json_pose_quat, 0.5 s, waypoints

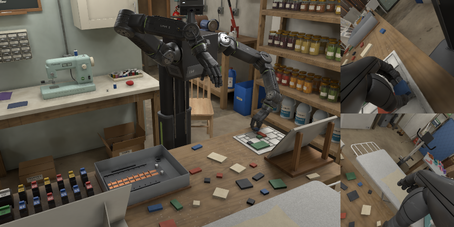R 490 -287 461, 0 0 -100, 100 0 0, 81, tips 13 -10 103, 18 89 104, 3 90 105, -11 90 102, -24 88 86. L 368 221 34, 0 0 -100, 21 98 0, 22, tips 13 -23 104, 20 -57 105, 6 -57 105, -9 -35 47, -18 -35 43. Base. Camera 1303 -1120 837, -73 56 -41, 62 78 -3
{"right": {"position": [0.490, -0.287, 0.461], "rotation": [0.001, -0.707, -0.707, 0.000], "gripper": 0.081, "thumb": [0.013, -0.010, 0.103], "index": [0.018, 0.089, 0.104], "middle": [0.003, 0.090, 0.105], "ring": [-0.011, 0.090, 0.102], "little": [-0.024, 0.088, 0.086]}, "left": {"position": [0.368, 0.221, 0.034], "rotation": [0.000, 0.104, 0.995, 0.001], "gripper": 0.022, "thumb": [0.013, -0.023, 0.104], "index": [0.020, -0.057, 0.105], "middle": [0.006, -0.057, 0.105], "ring": [-0.009, -0.035, 0.047], "little": [-0.018, -0.035, 0.043]}, "base": [0.000, 0.000, 0.000]}

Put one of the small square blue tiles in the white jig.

{"right": {"rotation": [0.000, -0.707, -0.707, 0.000]}, "left": {"position": [0.369, 0.220, 0.024], "rotation": [0.002, 0.105, 0.995, 0.001], "gripper": 0.008, "thumb": [0.014, -0.023, 0.104], "index": [0.020, -0.056, 0.105], "middle": [0.006, -0.056, 0.105]}}
